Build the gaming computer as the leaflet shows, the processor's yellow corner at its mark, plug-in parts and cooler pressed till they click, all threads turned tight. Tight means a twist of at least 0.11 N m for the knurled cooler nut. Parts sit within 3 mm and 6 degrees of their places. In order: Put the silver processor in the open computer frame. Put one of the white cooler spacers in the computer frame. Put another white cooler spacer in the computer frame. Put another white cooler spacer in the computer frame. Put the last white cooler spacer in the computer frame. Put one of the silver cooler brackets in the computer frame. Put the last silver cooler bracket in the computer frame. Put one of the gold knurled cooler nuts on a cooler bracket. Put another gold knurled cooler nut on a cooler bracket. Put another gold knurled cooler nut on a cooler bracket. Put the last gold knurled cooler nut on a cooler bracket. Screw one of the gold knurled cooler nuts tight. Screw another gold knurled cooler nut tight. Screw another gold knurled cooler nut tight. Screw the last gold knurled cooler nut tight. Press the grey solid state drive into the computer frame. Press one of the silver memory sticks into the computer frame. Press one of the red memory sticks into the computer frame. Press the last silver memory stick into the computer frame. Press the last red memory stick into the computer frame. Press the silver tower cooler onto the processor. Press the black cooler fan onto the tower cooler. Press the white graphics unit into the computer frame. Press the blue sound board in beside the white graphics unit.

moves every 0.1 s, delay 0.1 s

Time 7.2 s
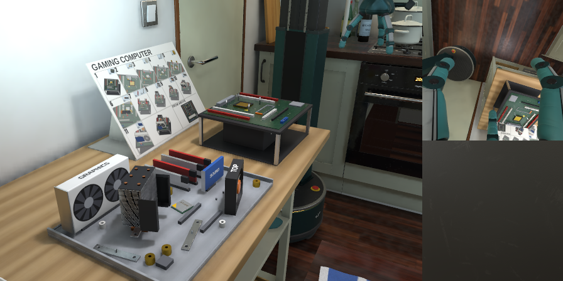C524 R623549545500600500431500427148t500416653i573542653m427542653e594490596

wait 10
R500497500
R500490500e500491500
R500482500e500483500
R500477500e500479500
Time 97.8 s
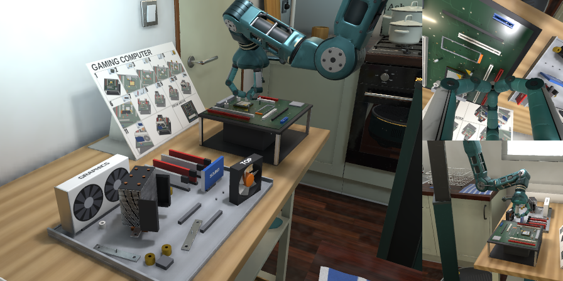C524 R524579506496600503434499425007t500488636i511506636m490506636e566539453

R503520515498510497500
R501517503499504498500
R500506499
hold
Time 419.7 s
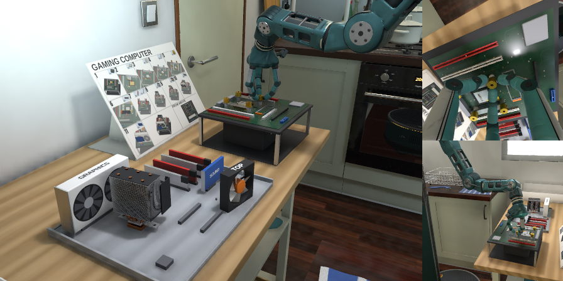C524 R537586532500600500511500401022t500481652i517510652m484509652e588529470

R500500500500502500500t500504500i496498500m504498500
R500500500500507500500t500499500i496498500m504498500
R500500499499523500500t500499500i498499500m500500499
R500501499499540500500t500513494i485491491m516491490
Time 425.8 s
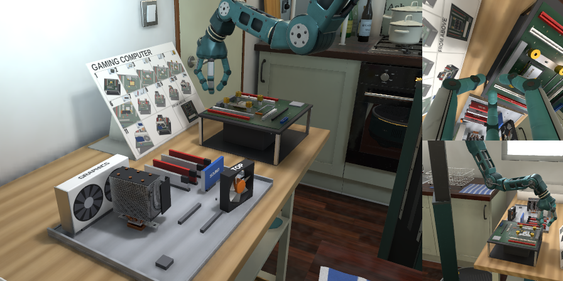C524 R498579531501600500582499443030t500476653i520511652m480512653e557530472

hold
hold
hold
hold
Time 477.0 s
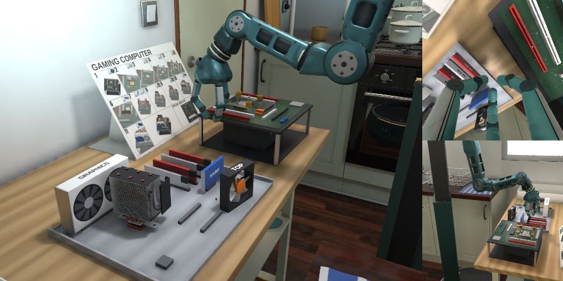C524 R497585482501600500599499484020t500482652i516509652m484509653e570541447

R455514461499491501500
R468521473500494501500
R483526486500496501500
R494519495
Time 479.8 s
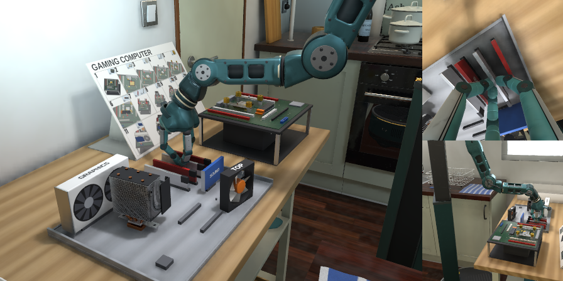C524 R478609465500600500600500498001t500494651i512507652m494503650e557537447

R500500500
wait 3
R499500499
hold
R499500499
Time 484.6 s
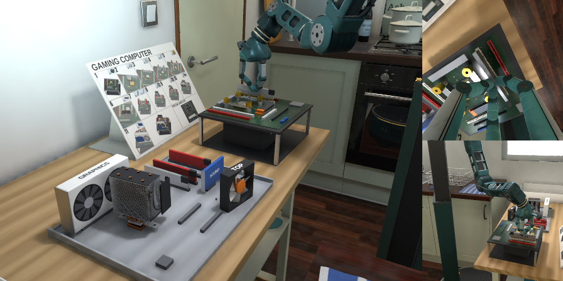C524 R534583543503600504600497494001t500495651i512507652m494503650e571531478

R500506500
R500507500
R500509500t500527479
R500511500
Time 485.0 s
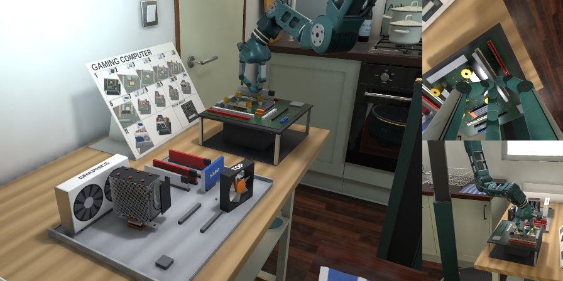C524 R533584543503600504600497494001t500495650i512507652m494503650e571531478

R500512500m533481467
R500513500
R500513500
hold
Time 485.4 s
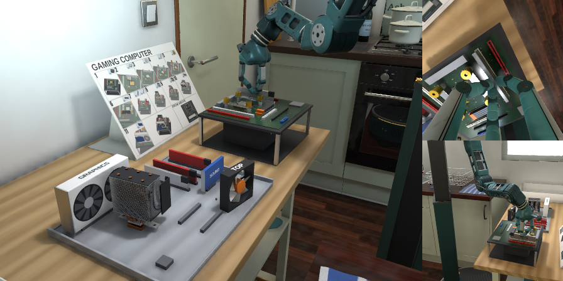C524 R533585543503600505600497494001t500495650i512507652m494503650e571531478

Rm533481468
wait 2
R501508500
R501503500
R501500500
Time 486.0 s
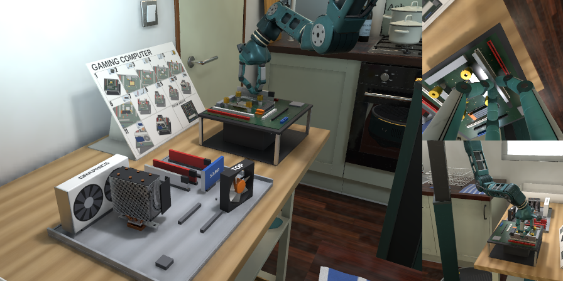C524 R533585543503600505600497494001t500495650i512507652m495503650e571532478

R501498500
R501497500
hold
Rm533481467
hold
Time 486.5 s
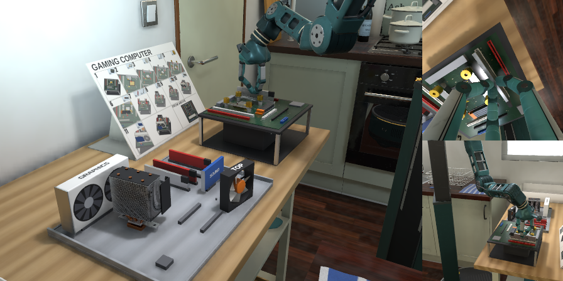C524 R533585543503600503600497494001t500495650i512507652m495503650e571532478

R500498500i462478466m533481468
R501500500t500519487i470483477m525486479
R501502500t500501497i488493493m506496495
Rt500489502i502501500m492505502
Rt500488502i503502500m490506502
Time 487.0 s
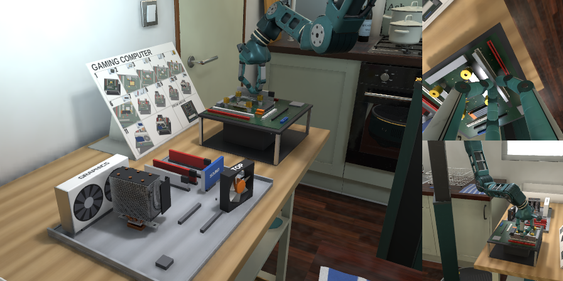C524 R533585543503600504600497494003t500492650i513507652m494503650e571532478

Rt500489502i504502500m489506503
R500500500t500495501m492504502
R500490500t500499500i501501500m497501500
R500481500
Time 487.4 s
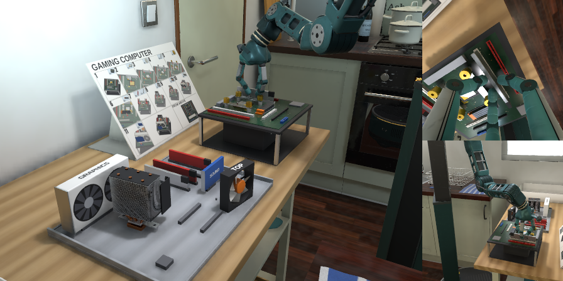C524 R534585543503600503600497494022t500481652i517510652m483510653e571532478

R500485500m501499500
R500495500
hold
hold
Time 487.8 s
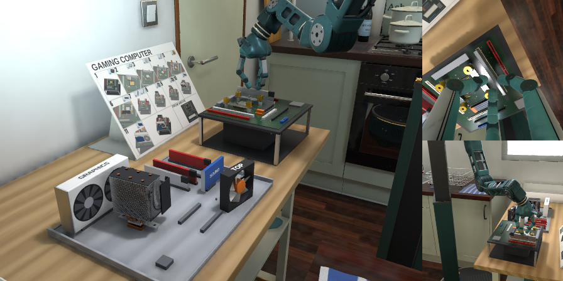C524 R534580543503600504600497494021t500481652i517510652m484509652e571531478

R496486495
R491474487
R479482470499500501500
R468499455
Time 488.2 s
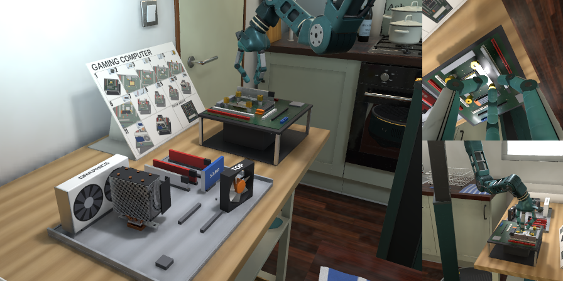C524 R531574540503600504600497494021t500481652i517510652m484509653e570532478

R462510447499499500500
R462513447
R463514447499499501500
R463514447
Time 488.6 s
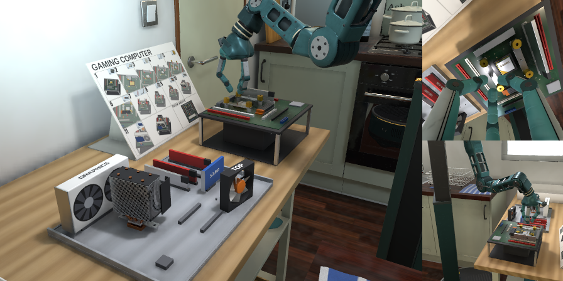C524 R515577518503600503600497495021t500481652i517510652m484509652e567536465

R463513448498499501500
R463513448498499501500
R463513448499499502500
R463514447499499502500
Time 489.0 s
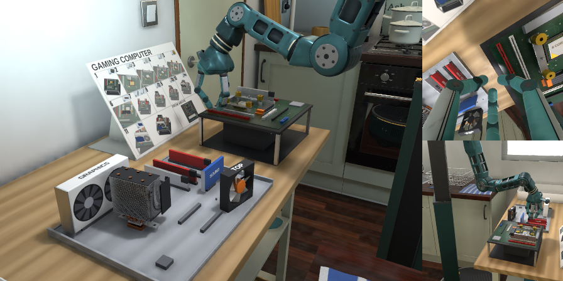C524 R500583497502600501600498496021t500481652i517510652m484509653e566539455

R463515448
R465518452499499501500
R475524466
R487528481
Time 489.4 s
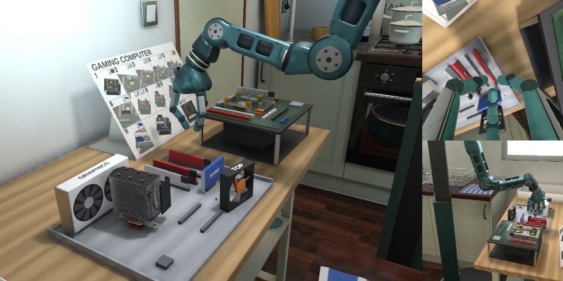C524 R484590476501600500600499498021t500481652i517510652m484509653e562539449

R496519493
R499507499
hold
hold
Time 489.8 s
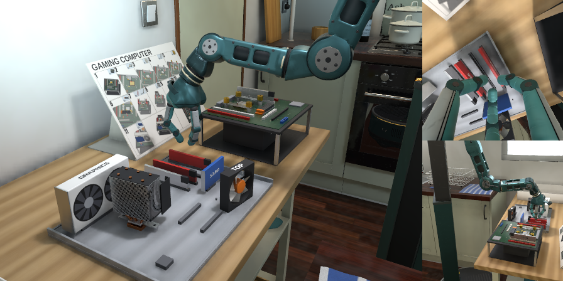C524 R482597473500600500600500498021t500481652i517510652m484509653e561538448

R500516500
R500531500
R501532500
R500522501
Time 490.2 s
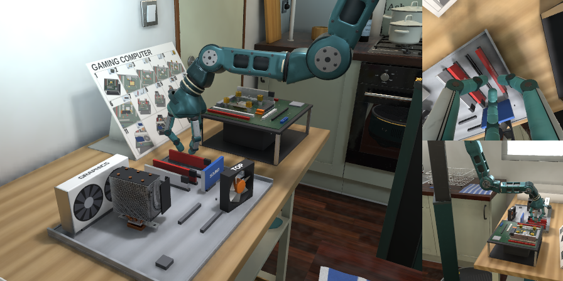C524 R482605473501600500600499498021t500481652i517510652m484509653e561538448

R500512501
R500504500
hold
hold
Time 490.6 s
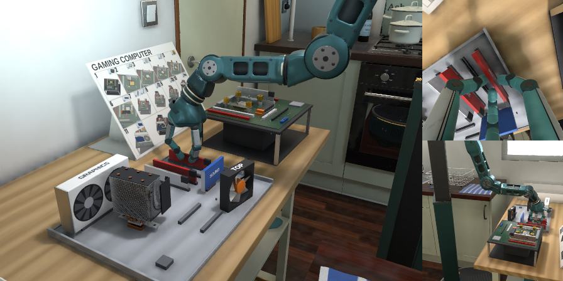C524 R482609473500600500600500498021t500481652i517510652m484509653e560538449

hold
Rt500502500i498499500m502499500
Rt500505500i496498500m504497500
hold
Rt500505500i496498500m505497500
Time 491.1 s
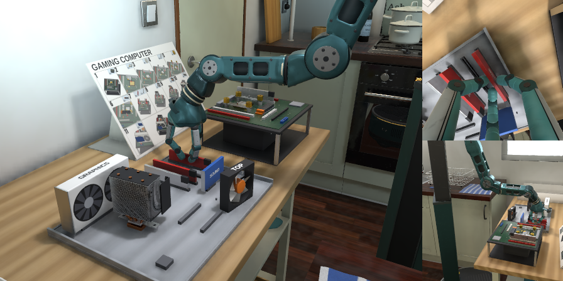C524 R482609473500600500600500498015t500484652i514508652m486508653e560538449

Rt500505500i496498500m505497500
Rt500505500i500500501m505497500
Rt500505500i500500499m500500499
Rt500506499i500500499
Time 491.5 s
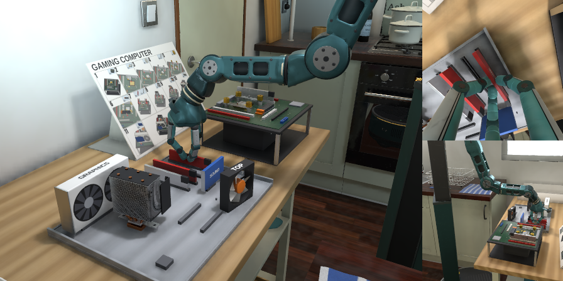C524 R482609473500600500600500498009t500489653i514508653m490506653e560538449

Ri498499499m501499499
Rt500512493i482490490m517490490
Rt500522485i468482477m531482477
Rt500530476i460477464m536479464
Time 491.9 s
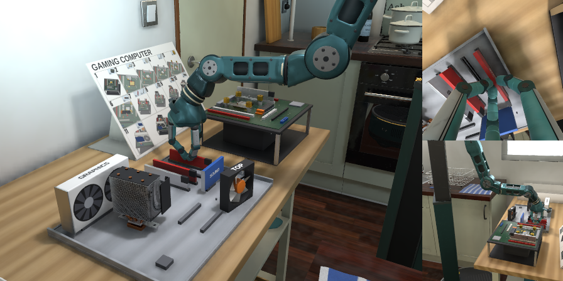C524 R482609473500600500600500498003t500493652i513508653m494504651e560538449

Rt500529477m535480465
Rt500528478i462478465
hold
Rm534480466
R499500500
R499500499
hold
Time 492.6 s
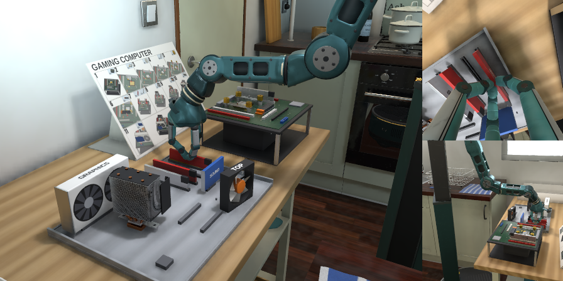C524 R482609473500600500600500498001t500494651i512507652m494503651e560538449

hold
R500500499
hold
hold
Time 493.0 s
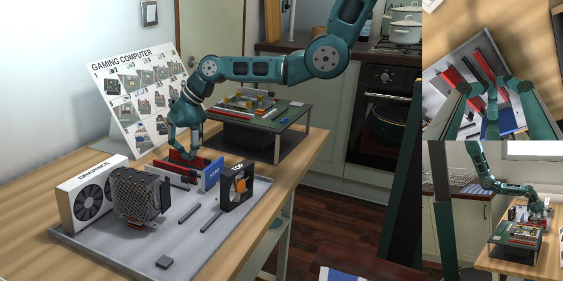C524 R482609473500600500600500498001t500494651i512507652m495503651e560538449

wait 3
R500500499
hold
hold
R500486499
R500471499
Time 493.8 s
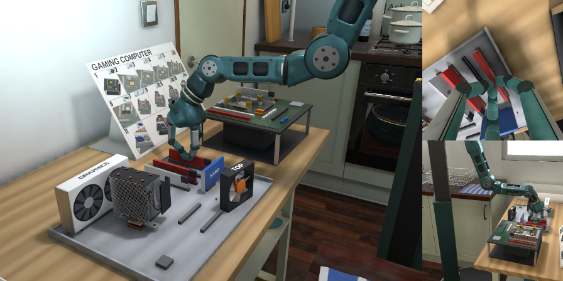C524 R482609473500600500600500498001t500494651i512507652m495503650e560538448

R500455501
R502446503
R509443513
R516449523
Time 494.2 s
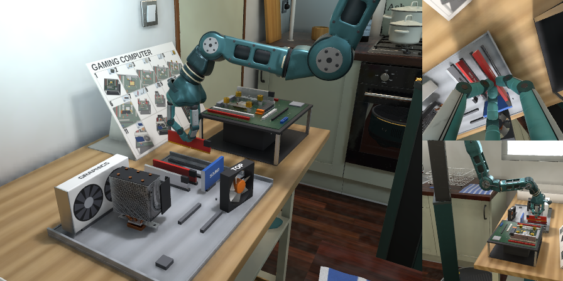C524 R482592473500600500600500498001t500494651i512507652m495503651e561539448

R525462536499501499500
R531475545
R535484550
R535489551
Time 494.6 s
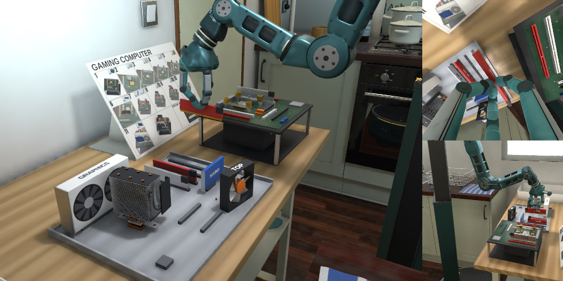C524 R492576486500600499600500497001t500494651i512507652m495503651e563538452

R535491551
R535492551500501499500
R536492550
R536491550
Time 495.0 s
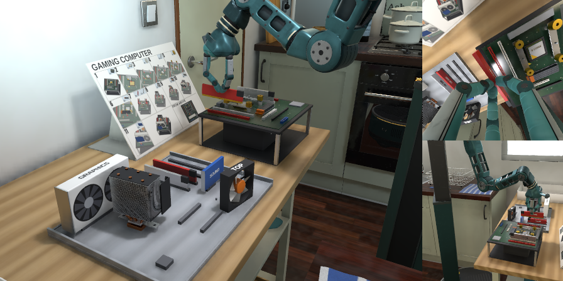C524 R507572507500600499600500497001t500494651i512507652m495503651e565537461

R536491550
R536491551500501499500
R535492551
R534495549
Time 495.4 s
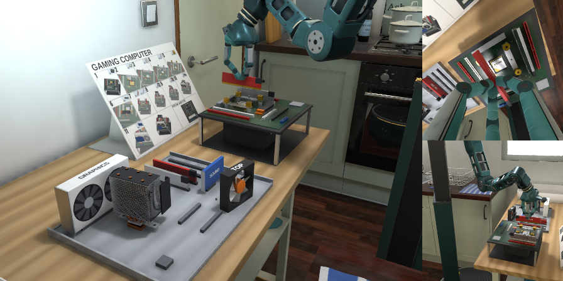C524 R522568528500600499600500496001t500494651i512507652m495503651e567533473

R532509545
R527524537
R517532523
R507531509
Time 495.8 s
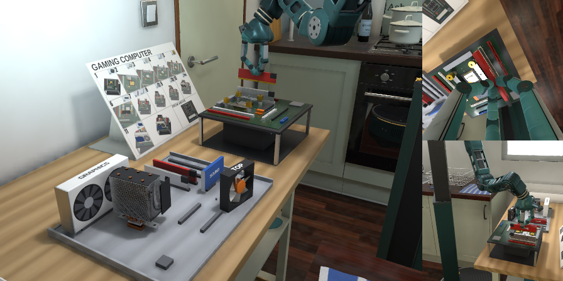C524 R536572547501600498600499495001t500494651i512507652m495503651e571528485

R501520501
R499508499
hold
hold
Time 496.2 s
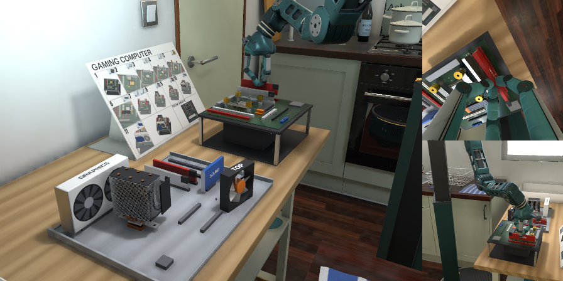C524 R537580549501600498600499495001t500494651i512507652m495503650e572527486

R500504500
R500508500
R500507499
hold
